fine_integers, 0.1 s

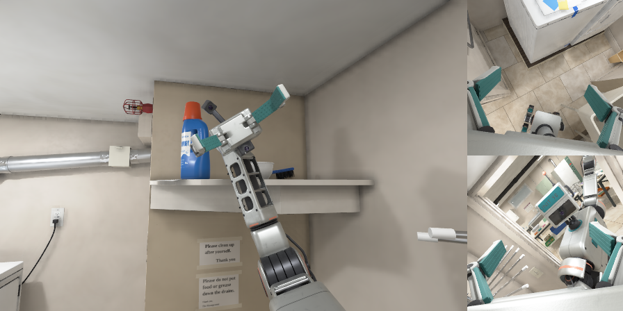R 249 -385 1621, -55 83 -4, 72 45 -52, 144. L 429 289 1518, 55 0 -84, 11 -99 7, 144. Camera 83 -75 1517, 50 -86 12, -86 -50 0
24932,-38480,162061,-11280,-11641,-3390,14386,42906,28878,151835,29722,1872,8829,14400

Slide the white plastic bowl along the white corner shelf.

22459,-43386,166161,-8149,-11394,-760,14393,42903,28876,151834,29723,1870,8822,14400
